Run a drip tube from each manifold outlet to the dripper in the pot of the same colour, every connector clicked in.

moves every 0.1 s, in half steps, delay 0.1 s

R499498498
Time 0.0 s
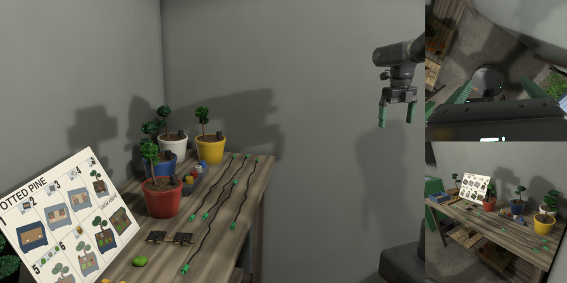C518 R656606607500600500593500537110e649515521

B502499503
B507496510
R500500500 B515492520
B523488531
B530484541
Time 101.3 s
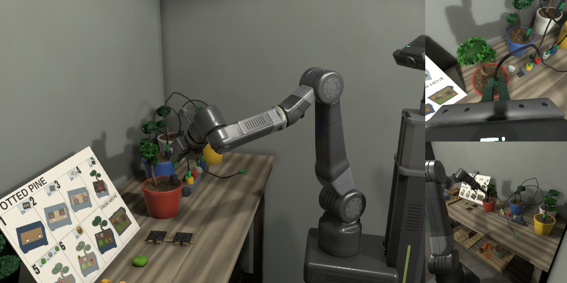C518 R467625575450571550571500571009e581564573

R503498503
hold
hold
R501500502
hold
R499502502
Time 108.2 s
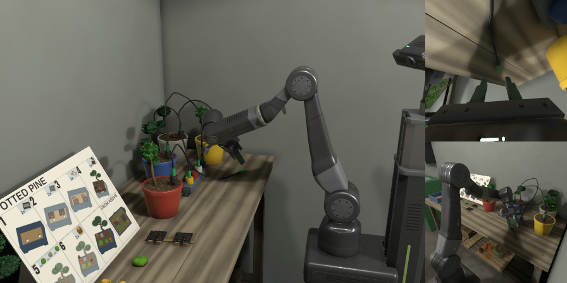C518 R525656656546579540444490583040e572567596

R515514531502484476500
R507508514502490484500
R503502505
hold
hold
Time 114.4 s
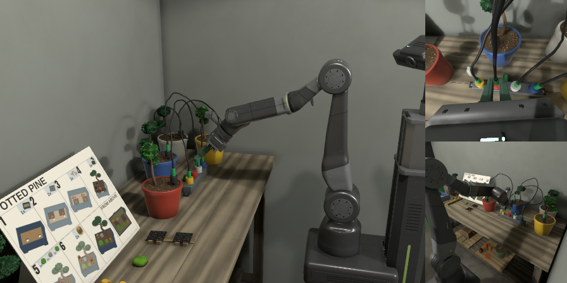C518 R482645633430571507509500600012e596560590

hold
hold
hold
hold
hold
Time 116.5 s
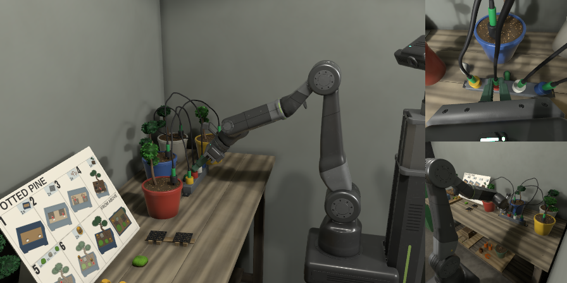C518 R480655634430571507509499600012e588562593

R498542499
R500526500498500493500
R500508500499500498500
R502500499498500499500
R502494499500500500500
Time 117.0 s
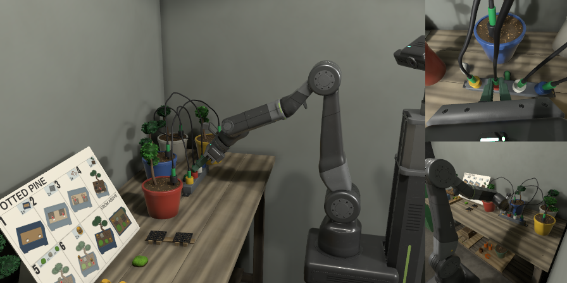C518 R480656633430571507510500600012e588562593

hold
hold
R502494501499500502500
hold
hold
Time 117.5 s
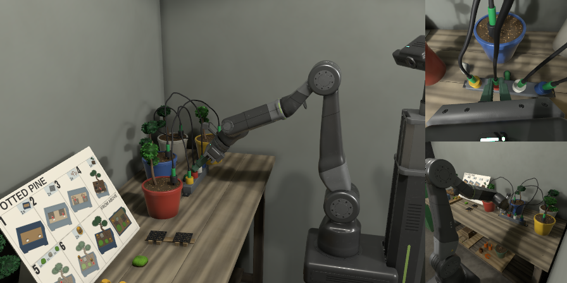C518 R480656633430571507510500600012e589562592

hold
hold
R502498499500500500500
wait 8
R502498501500500500510
hold
hold
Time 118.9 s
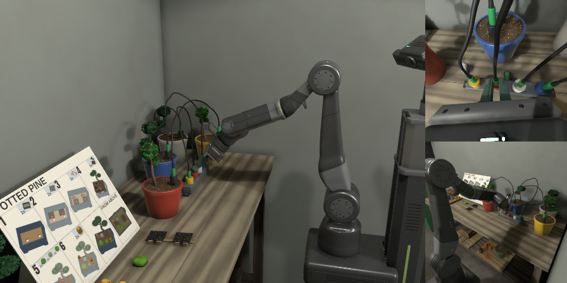C518 R480656633430571507510500600012e589562592

hold
hold
R501500498
R505498497
R513496497
R528492497499500502506
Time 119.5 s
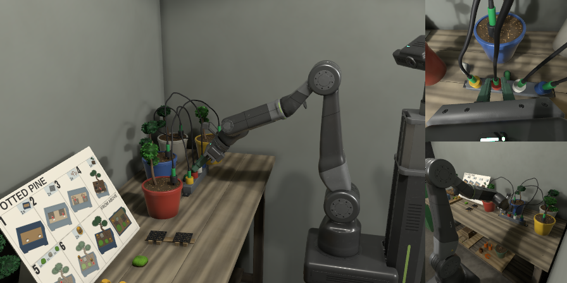C518 R480655633430571507510500600022e589561592

R547490494
R567486491500500500517
R587478485
R591474485500500500525
R583476484
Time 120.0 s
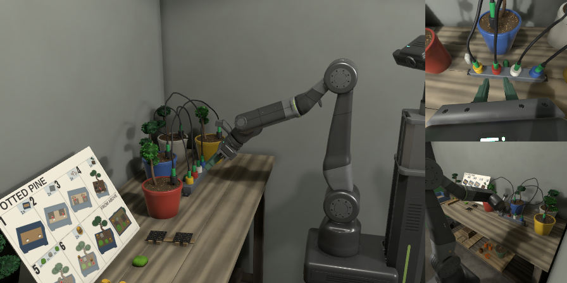C518 R494652631430571507510500600039e603560588

R565482488500500500503
R543486493
R524494496501500498500
R509498498
hold
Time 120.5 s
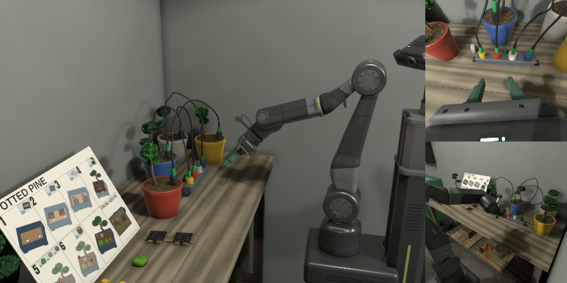C518 R510647628429571507510500600050e620560582

hold
hold
hold
R498500501
hold
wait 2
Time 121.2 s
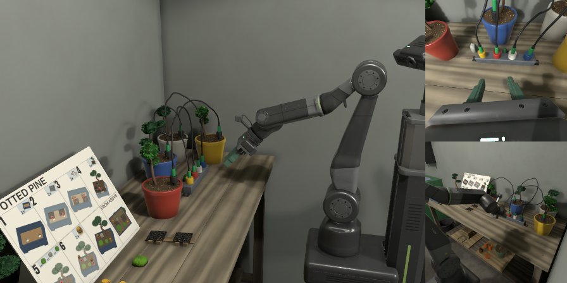C518 R510647629430571507510500600050e620560582

hold
hold
hold
hold
hold
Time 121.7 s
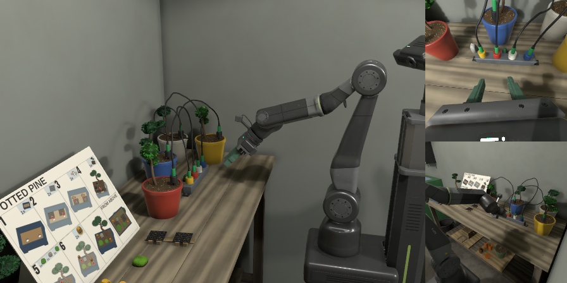C518 R510647629430571507510500600050e620560582

hold
hold
hold
hold
hold
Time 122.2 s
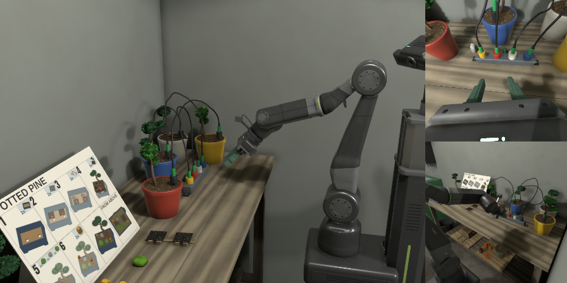C518 R510647629430571507510500600050e620560582

done
